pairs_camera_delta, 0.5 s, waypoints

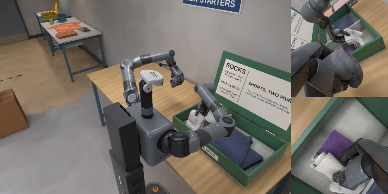R 377 128 1469, -55 83 10, 64 33 69, 7, tips 17 37 123, 25 60 124, 6 61 124, -13 56 121. L 244 -110 1601, 7 82 56, -65 -39 65, 25, tips 17 -27 123, 25 -68 124, 6 -68 124, -14 -63 121. Base. Camera 1076, -6 -83 -56

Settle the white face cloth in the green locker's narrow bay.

R: position x=+26 y=+7 z=+24 rotation rx=+0.8 ry=+0.1 rz=-0.8 grip=-7 thumb thumb_x=+1 thumb_y=+12 thumb_z=-4 index index_x=-1 index_y=-7 index_z=-3 middle middle_x=+0 middle_y=-4 middle_z=-2 ring ring_x=+0 ring_y=+0 ring_z=+0 | L: position x=+0 y=+0 z=+0 grip=-1 thumb thumb_x=+0 thumb_y=+0 thumb_z=+0 index index_x=+0 index_y=+0 index_z=+0 middle middle_x=+0 middle_y=+0 middle_z=+0 ring ring_x=+0 ring_y=+0 ring_z=+0 | base forward=+0 left=+0 turn_left=+0.0
